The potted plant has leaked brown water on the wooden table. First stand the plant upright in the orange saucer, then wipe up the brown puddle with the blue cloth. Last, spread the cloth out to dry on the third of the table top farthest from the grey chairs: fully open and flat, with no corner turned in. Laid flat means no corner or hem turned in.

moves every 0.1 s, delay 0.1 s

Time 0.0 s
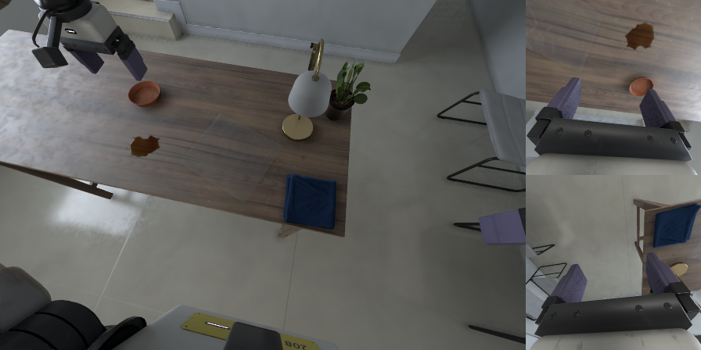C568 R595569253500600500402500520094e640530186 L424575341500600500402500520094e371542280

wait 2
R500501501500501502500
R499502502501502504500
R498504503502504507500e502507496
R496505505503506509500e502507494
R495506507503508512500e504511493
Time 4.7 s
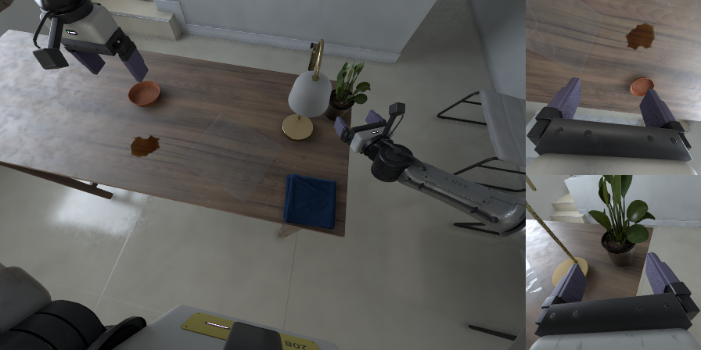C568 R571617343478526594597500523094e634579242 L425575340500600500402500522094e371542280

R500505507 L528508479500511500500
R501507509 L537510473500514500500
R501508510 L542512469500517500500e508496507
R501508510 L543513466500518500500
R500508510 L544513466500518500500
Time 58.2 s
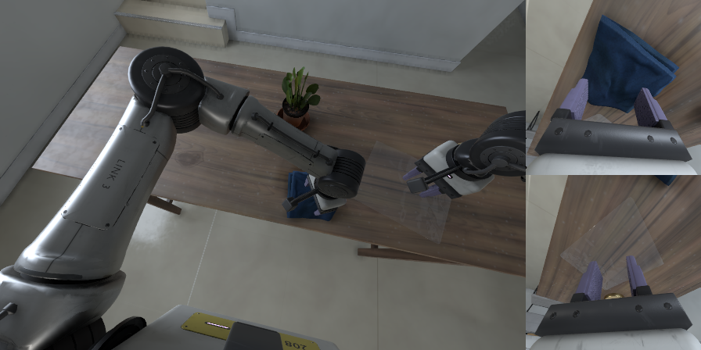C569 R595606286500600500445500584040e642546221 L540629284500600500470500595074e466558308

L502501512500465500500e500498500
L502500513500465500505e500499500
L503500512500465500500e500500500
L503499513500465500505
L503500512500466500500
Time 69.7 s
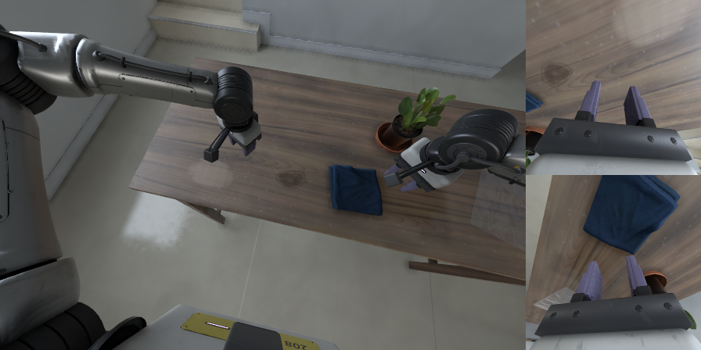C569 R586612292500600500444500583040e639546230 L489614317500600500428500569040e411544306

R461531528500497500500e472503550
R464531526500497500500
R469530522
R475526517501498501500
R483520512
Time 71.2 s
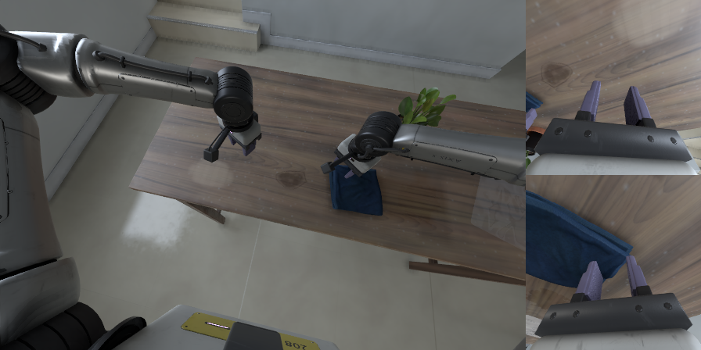C568 R565633308500600500439500579040e621553259 L489614317500600500428500569040e411544306

R500512499
R500513499
R500511499
hold
R500502500500500500497
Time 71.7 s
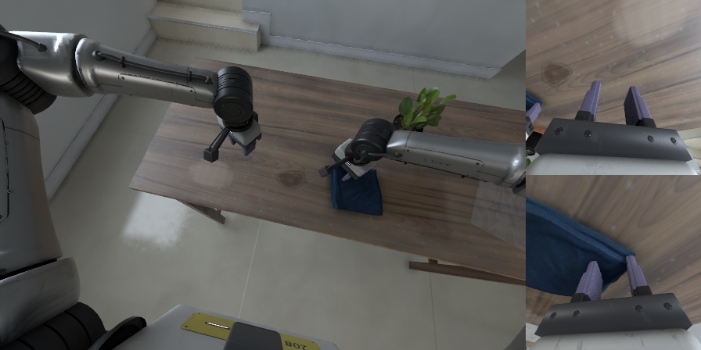C568 R565638307500600500439500579040e621556260 L489614317500600500428500569040e411544306

R500501500
R500501500500500500490
R500500500500500500490
R499500500500500500490
R499500500500500500490
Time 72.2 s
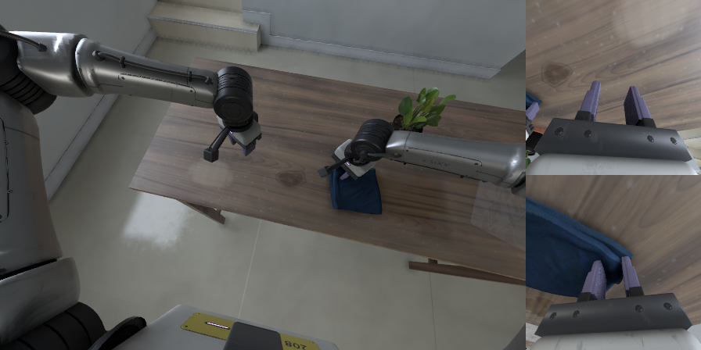C569 R565638307500600500439500579023e621556260 L489614317500600500428500569040e411544306

R499501500500500500490
R500501500500500500491
R500501500500500500495
hold
hold
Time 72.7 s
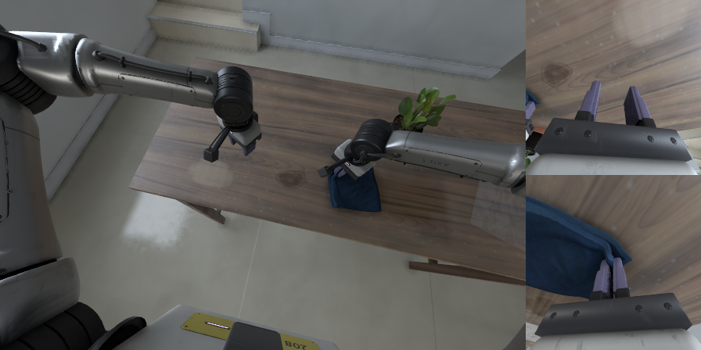C568 R565638307500600500439501579005e620556260 L489614317500600500428500569040e411544306

hold
hold
R500501500500500500490
hold
hold
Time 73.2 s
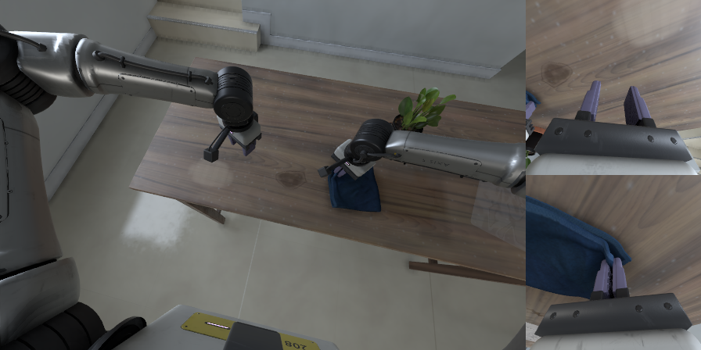C568 R565638307500600500439501579004e620556260 L489614317500600500428500569040e411544306

hold
hold
R501498499 L507501499
R503494497 L517502498500501500500
R506488493 L533505496500502500500
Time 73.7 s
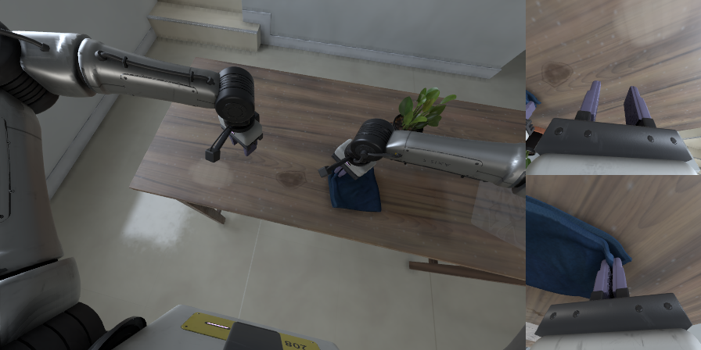C568 R565638307500600500439500579004e621556260 L490614317500600500428500569040e412544306

R510483488e511488486 L545507494500503500500
R515481484e515486480 L553509492500504500500
R520482481e519490475 L555509492500504500500
R524484477e522492469 L555511492500503499500
R526484475e523493465 L554511493500503499500
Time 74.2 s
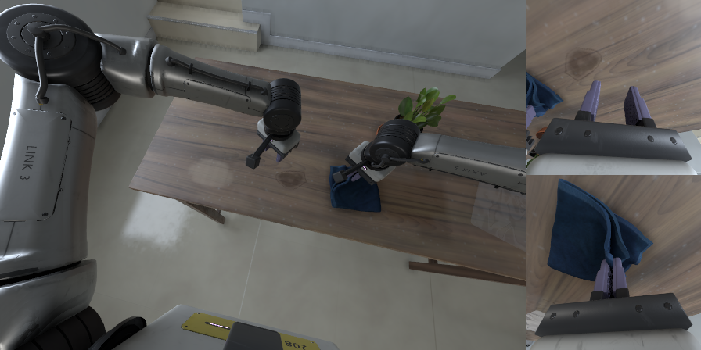C568 R572630300500600500439500579004e627551252 L514618313499600500432500573040e434547311

R527485474500500500500e522495463 L553512493500503500500
R527484475 L553511493501504500500
R525486477 L552512493
R522488480 L549512492500503499500e548514490
R515491485 L543513492e544511488
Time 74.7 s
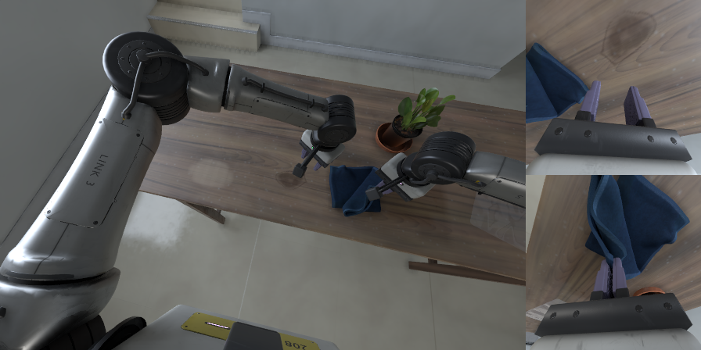C569 R585622287500600500439500579004e638549233 L541624310500600500436500577040e461554309

R510494491 L539514493500502500500e539513487
R505497496 L534514493501502500500
L529512493
L520510495
L512507497
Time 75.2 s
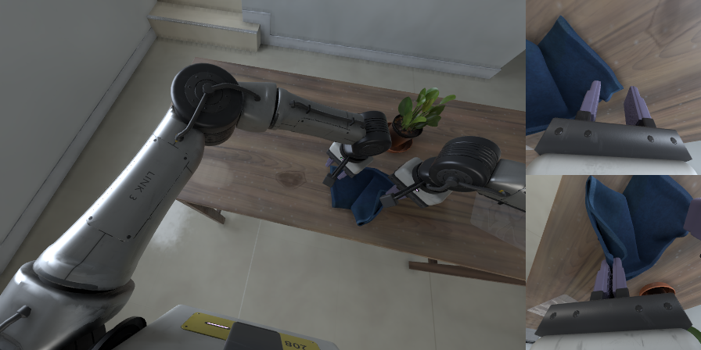C569 R589619284500600500439500579004e641549226 L559631306499600500438500579040e480561303

L506503499
L502501500
hold
hold
L500502500500501500500
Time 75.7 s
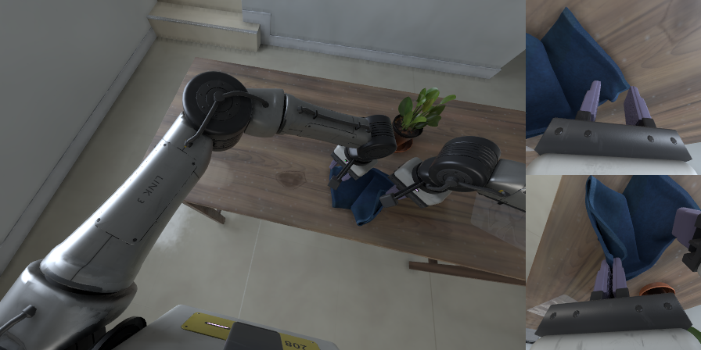C568 R589619284500600500439500579004e641549226 L562632305500600500438500579040e483563301

L500504501
L501509501500501500500
L502512501500502500500
L502515501
L502514502500502500500
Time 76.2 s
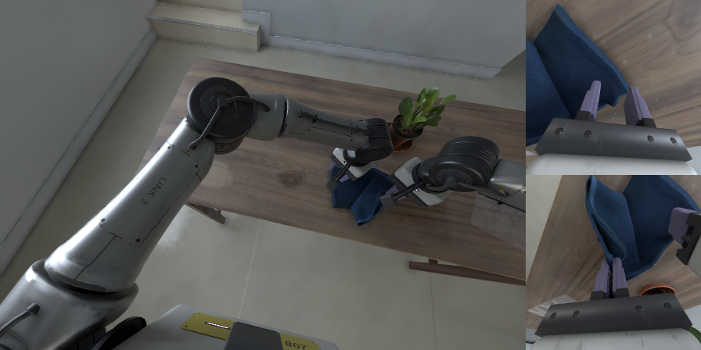C568 R589619284500600500439500579004e641549226 L562636306500600500440500580040e484565301

L501510502
hold
L500501501500500500497
L500500500500500500490
L500500500500500500490
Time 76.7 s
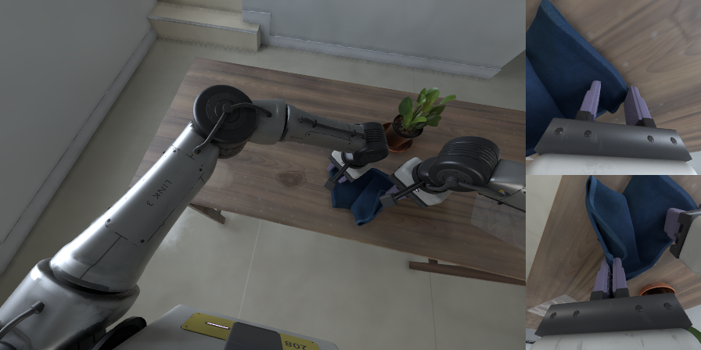C568 R589619284500600500439500579004e641549226 L563639306500600500442500581040e485568301

L500500500500500500490
hold
L500500500500500500490
L500500500500500500490
L500500500500500500490
